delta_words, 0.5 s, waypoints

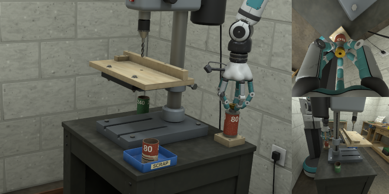R 324 435 1489, 0 100 0, 86 0 52, 40, tips 0 -28 146, 27 -9 146, 16 23 146, -16 23 146, -27 -9 147. Camera 575, 1 28 96, 100 -5 0

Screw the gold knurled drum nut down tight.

R right 0 ccw 62 open 1t500500500i501500500m501500500r500499500l500500500
